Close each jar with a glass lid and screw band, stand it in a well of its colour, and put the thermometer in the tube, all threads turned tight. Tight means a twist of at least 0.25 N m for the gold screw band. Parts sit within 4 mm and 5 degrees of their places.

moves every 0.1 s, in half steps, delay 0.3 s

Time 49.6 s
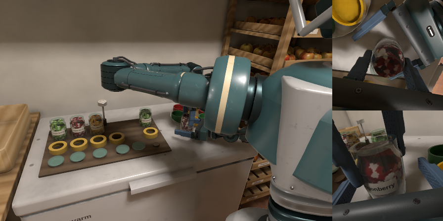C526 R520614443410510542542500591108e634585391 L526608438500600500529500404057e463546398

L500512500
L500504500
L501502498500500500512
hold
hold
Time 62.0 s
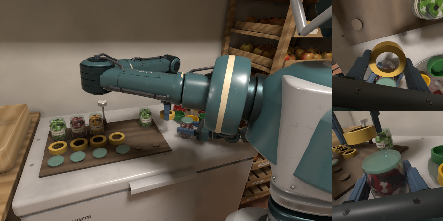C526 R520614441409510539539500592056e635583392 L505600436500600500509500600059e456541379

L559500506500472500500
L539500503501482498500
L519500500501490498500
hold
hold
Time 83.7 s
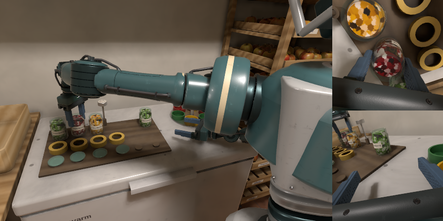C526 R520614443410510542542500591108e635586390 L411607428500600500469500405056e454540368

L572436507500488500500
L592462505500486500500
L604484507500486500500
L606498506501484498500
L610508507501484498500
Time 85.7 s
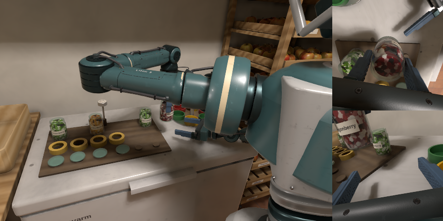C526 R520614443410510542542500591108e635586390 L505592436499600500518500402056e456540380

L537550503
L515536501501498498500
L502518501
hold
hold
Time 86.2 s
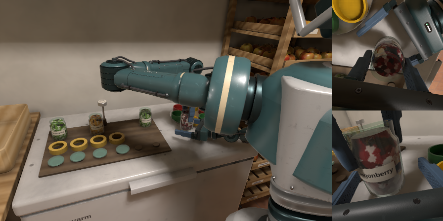C526 R520614443410510542542500591108e635586390 L525603438499600499529500404056e463547398

hold
L501512498
L501524498
L501528498
L500524500
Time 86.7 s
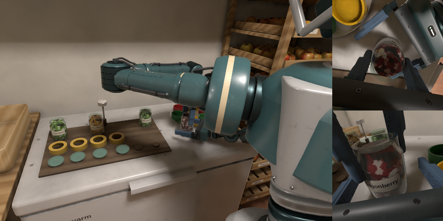C526 R520614442410510542542500591108e635586390 L525606438500600500529500404056e463547398

L502518501
L500510500
L500504500
L500502500500500500513
hold
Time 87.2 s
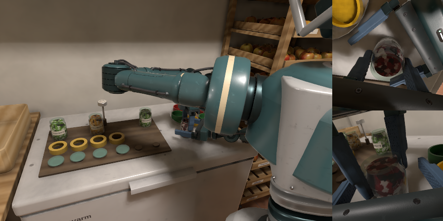C526 R520614443410510542542500591108e635586390 L525613438500600500529500404056e463548398

hold
hold
L501498498
L501484498
L498466499
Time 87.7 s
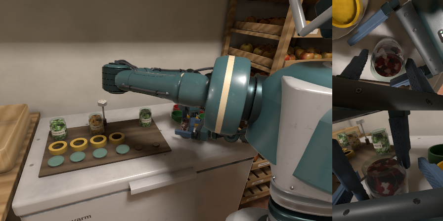C526 R520614442410510542542500591108e635586390 L525613438500600500529500404069e463548398

L494442498500498500500
L487426495500494500494
L466432483500486500500
L444454472500480500500
L427480461500472500500
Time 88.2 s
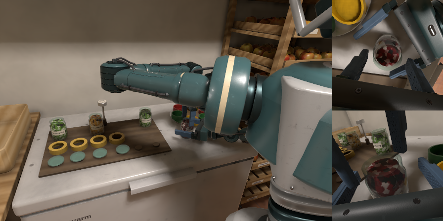C526 R520614442410510542542500591108e635586390 L525604438500600500530500405069e463547397

L418502456499468502500e470472400
L412520454499466502500e476476389
L415530457500466500500
L415534457498468499500
L415534457500468500500
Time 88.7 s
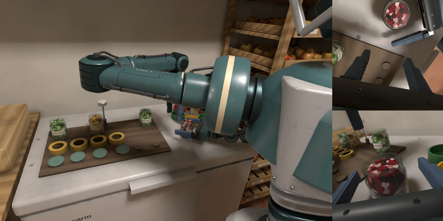C526 R520614442410510542542500591108e635586390 L508597428500600500551500414063e456539378

L415534457500468500500
L416534455500468500500e512482424
L415534457500468500500e515488435
L415534457499466502500e514488441
L423530460499470502500e514492456
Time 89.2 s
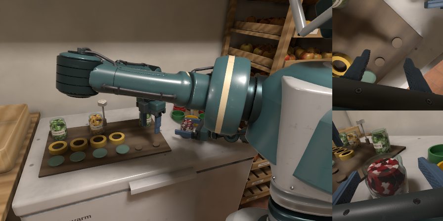C526 R520614442410510542542500591108e635586390 L485606416500600500575500434063e455532352

L430528464500474500500
L448520473500480500500
L468514482500486500500
L486506493
hold
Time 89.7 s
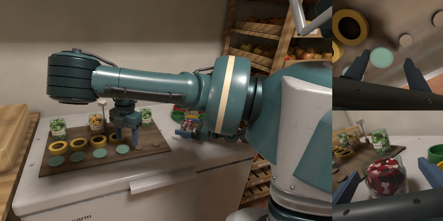C526 R520614442410510542542500591108e635586390 L464614405500600500590500457063e459529337

hold
L500500500
L500502500
L502508501
L503516499
L503518499
L502516501
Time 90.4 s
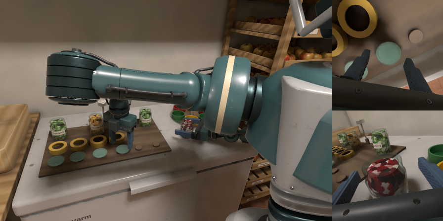C526 R520614442410510542542500591108e635586390 L461616403500600500592500460063e460529336

L500512500
L500510500
hold
hold
hold
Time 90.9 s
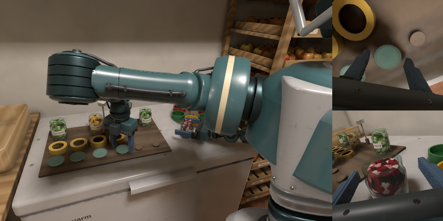C526 R520614442410510542542500591108e635586390 L462620403500600500592500461063e459530337

L500500500500500500460
L500500500500500500460
L500500500500500500460
L500500500500500500460
L500500500500500500490
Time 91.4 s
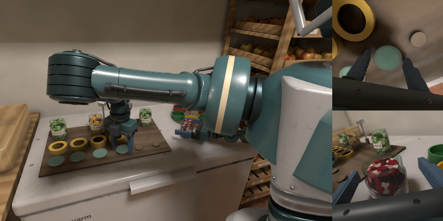C526 R520614442410510542542500591108e635586390 L462620403500600500592500460054e459530338

L500500500500500500490
L500490500500500500490
L502474501
L511454506500496500500e505496485
L525436513500490500500e505496487
L545432522500484500500
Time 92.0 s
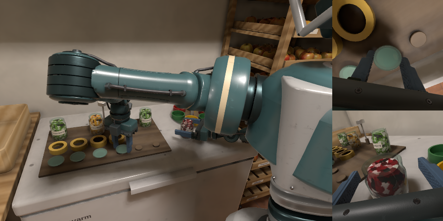C526 R520614442410510542542500591108e635586390 L462620403500600500592500461049e459529337

L567442532498476499500
L581460542498472499500
L588476546500470500500
L589488547500468500500
L591494549501468498500
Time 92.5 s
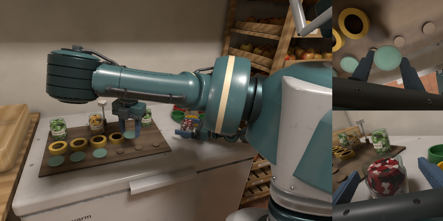C526 R520614442410510542542500591108e635586390 L471604408500600500596500472049e459528338

L591496549501468498500e490536600
L591496547500466500500
L591496547500466500500
L591498547501466498500
L588498546501468498500
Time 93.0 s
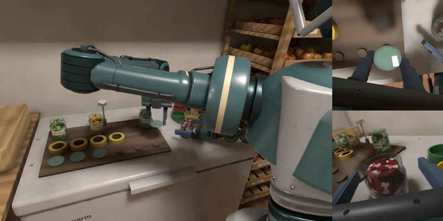C526 R520614443410510542542500591108e635586390 L495601422500600500600500500049e454533361

L582496544501470498500
L566496536500476500500
L546498525500484500500
L527500514503490499500
hold
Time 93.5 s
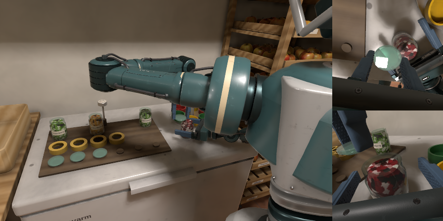C526 R520614443410510542542500591108e635586390 L519600434500600499596500529049e459543390

hold
L500500500
hold
L500504500
L500514500
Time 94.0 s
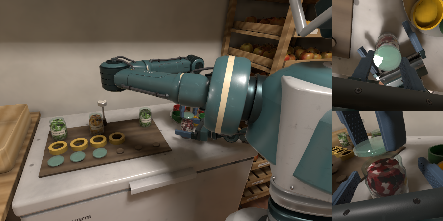C526 R520614442410510542542500591108e635586390 L525600438500600501593500537049e463546397

L500522500498500499500
L500522500
L500518500
L500512500
L500506500
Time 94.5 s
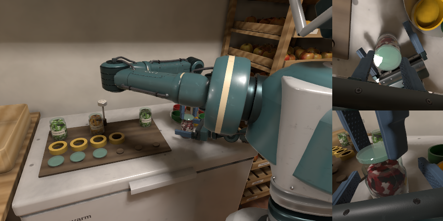C526 R520614442410510542542500591108e635586390 L526602438500600500593500537049e463547398

hold
L500504500500500500514
hold
L500502500
hold
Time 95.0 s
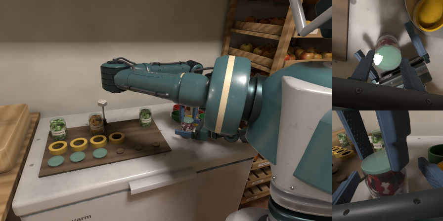C526 R520614442410510542542500591108e635586390 L525605438500600500593500537049e463547398

L498490499
L496474499
L480464495500494500510
L457462491500486500500
L431474486499478502500
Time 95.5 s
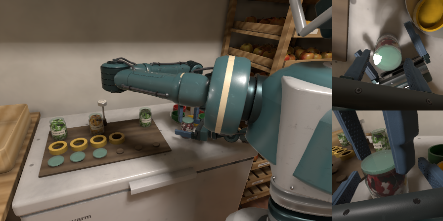C526 R520614442410510542542500591108e635586390 L525605438500600500593500537063e463547398

L415496482500474500500
L405514481500470500500
L401524480500470500500e479472410
L401528480500470500500
L401530480500470500500
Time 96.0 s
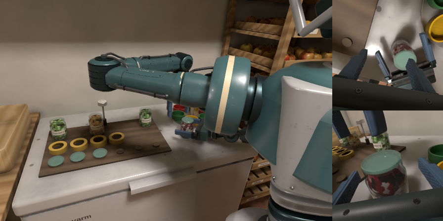C526 R520614442410510542542500591108e635586390 L512598435500600500586500551073e457541384

L401530480499470502500
L403528480499470502500
L403528480499470502500
L401530480500470500500e503494463
L405528481500470500500
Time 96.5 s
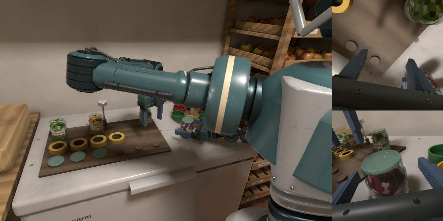C526 R520614442410510542542500591108e635586390 L485605429500600500569500573073e454533363

L411526481500472500500
L427520485499478502500
L450514491499486502500
L472508494500492500500
L490504499
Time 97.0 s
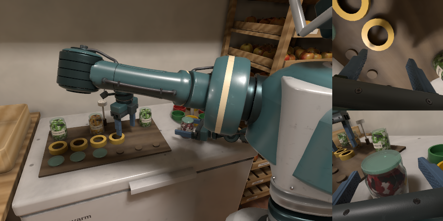C526 R520614442410510542542500591108e635586390 L460613423500600500546500589073e455531354

hold
hold
hold
R499498496500496500468 L500514500
R501500492500492500500 L500526500
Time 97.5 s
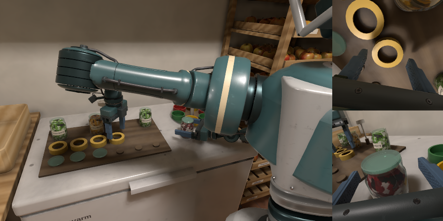C526 R520614442410510542542500591108e635586390 L452615422500600500539500592073e455530353

R500500494 L498530499
R501500498500498500460 L500526500
R501500498500500500463 L500520500
L500514500
hold
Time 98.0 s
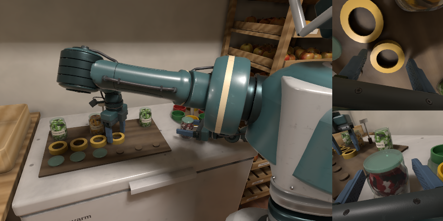C526 R520614441408510539539500592082e635583393 L452620421500600499540501592073e455531355

L500502500
hold
L500500500500500500460
R500500500500500500492 L500500500500500500460
L500500500500500500460
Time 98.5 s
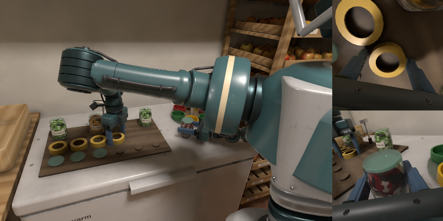C526 R520614441408510539539500592056e636583392 L452622421500600500540500592073e455531356

L500500500500500500460
L500500500500500500490
L500500500500500500490
L500490500500500500490
L500472500
L509450503500498500500
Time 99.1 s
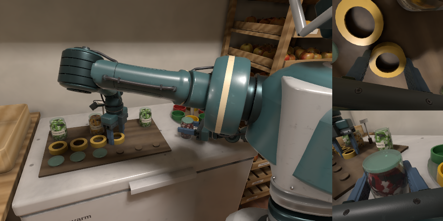C526 R520614441408510539539500592056e636583392 L452622421500600500540500592059e455531356

L526428505500494500500e503494473
L550424509500488500500
L572436513500480500500
L589456519500476500500
L601474521500476500500
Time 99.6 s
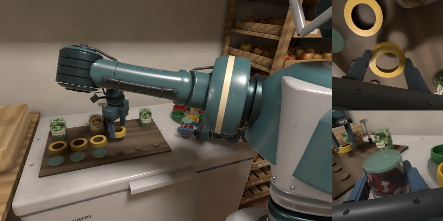C526 R520614441408510539539500592056e636583392 L455612422500600500538500593059e455530353

L605486521498476499500
L605492522499474497500
L605496522501472498500
L605498521500472500500
L605498521500474500500
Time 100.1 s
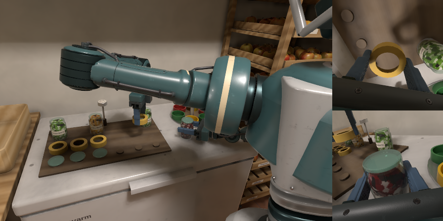C526 R520614441408510539539500592056e636583392 L479601427499600500518501598059e455530359

L606496523501474498500
L603496522501474498500
L597496520500474500500
L581498516500478500500
L555498513501486498500
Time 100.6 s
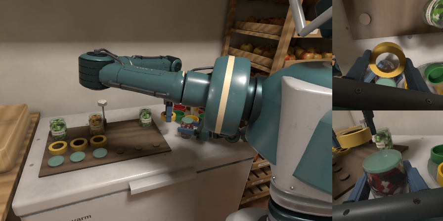C526 R520614441408510539539500592056e636583392 L507600434499600500494500600059e456538380

L531498507501492498500
hold
hold
hold
L499512497
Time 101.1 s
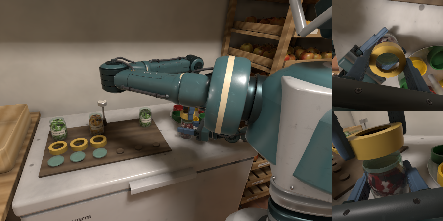C526 R520614441408510539539500592056e636583392 L525600438500600500477500597059e463547398

L498524495
L497526497
L499524497
L500518500
L500512500500502500500
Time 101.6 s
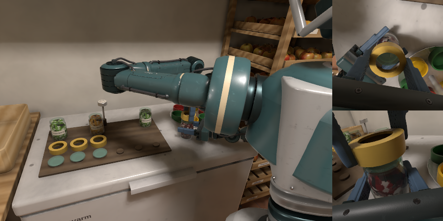C526 R520614441408510539539500592056e636583392 L525602438500600500477500597059e463547397

L500508500500516500500
L500506500500536500500
L500506500500566500500
L500506500500594500500
L500506500500608500500
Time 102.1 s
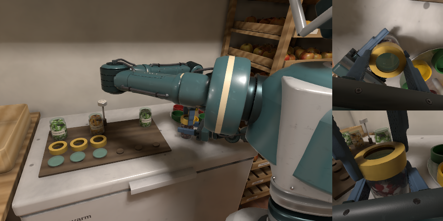C526 R520614441409510539539500592056e636583392 L525606438500600500482500598059e463548397

L500506500502610501500
L498506499502608501500e501494503
L498506499502610501500
L500506500502610501500
L500506500502610501500
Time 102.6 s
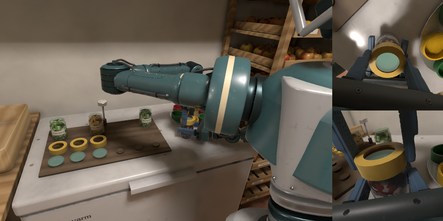C526 R520614441409510539539500592056e636583392 L525606438500600500559500581059e463548397

L500506500502608501500
L500504500502610501500
L498504499502610501500
L498504499502610501500
L500504500502610501500
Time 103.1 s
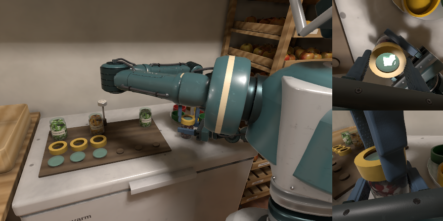C526 R520614441409510539539500592056e636583392 L525606438500600500600500494059e463548397

L500504500502610501500
L500504500502610501500
R499500502500500500500 L500504500500610500500
L500504500500610500500
R500500500 L498502499501610498500
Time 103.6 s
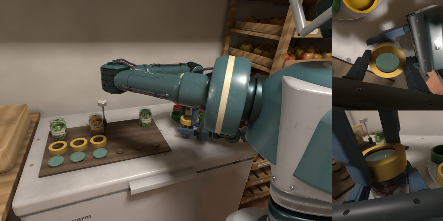C526 R520614441408510539539500592056e636583392 L525606437499600500549500413059e463548398

L498502499501610498500
L500502500500610500500
L500502500500608500500
L500502500500608500500e496492501
R500500500 L500502500500608500500
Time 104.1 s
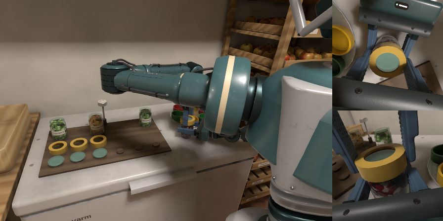C526 R520614441409511539539500592056e636583392 L525606438500600500452500412059e463548397

L500502500500610500500
L500500500500610500500
L500500500500608500500
L500500500500608500500
L500500500500602500500
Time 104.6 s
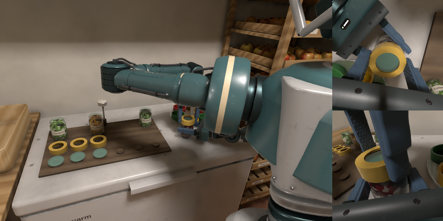C526 R520614441409511539539500592056e636583392 L525606438499600500400499493059e463547398

L500500500498564499500
L500500500498522499514
hold
L500500500500500500500
L500500500
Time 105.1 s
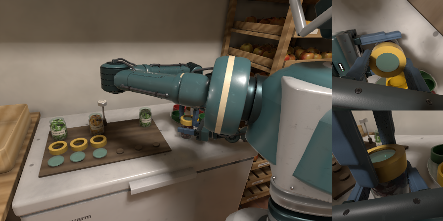C526 R520614441409511539539500592056e636583392 L525607438500600500431500572059e463547397

L500500500500498500500
L500502500500484500500
L500502500500464500500
L500502500498432499500
L500500500498404499500
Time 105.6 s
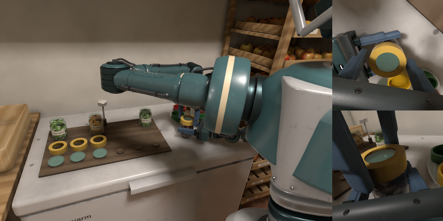C526 R520614441408510539539500592056e636583392 L525607438500600500432500573073e463547397

L500500500500390500500
L500500500500388500500
L500500500500388500500
L500500500498390499500
L500500500498388499500
